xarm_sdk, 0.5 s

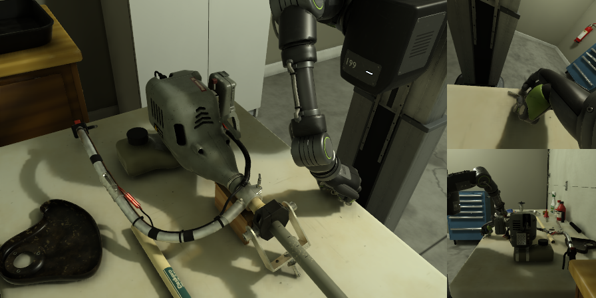R 253 118 6, -11 -26 -96, -85 52 -4, 8, tips 19 34 98, 21 67 97, 6 50 71, -12 46 64, -26 44 58. Camera 843 511 639, -43 -65 -62, -85 53 3
arm.set_servo_cartesian([252.6, 118.0, 6.4, -177.6, -16.2, -121.9])
arm.set_gripper_position(85)
arm.move_thumb(18.7, 33.9, 97.8)
arm.move_index(21.1, 67.0, 96.9)
arm.move_middle(6.3, 50.0, 70.9)
arm.move_ring(-11.8, 46.5, 64.0)
arm.move_little(-26.2, 43.5, 58.3)

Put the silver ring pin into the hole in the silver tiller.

arm.set_servo_cartesian([252.5, 117.5, -3.4, -177.6, -16.1, -122.0])
arm.set_gripper_position(88)
arm.move_thumb(18.8, 33.8, 97.8)
arm.move_index(21.1, 67.1, 96.9)
arm.move_middle(6.3, 49.4, 70.4)
arm.move_ring(-11.7, 46.5, 64.2)
arm.move_little(-26.2, 43.5, 58.4)
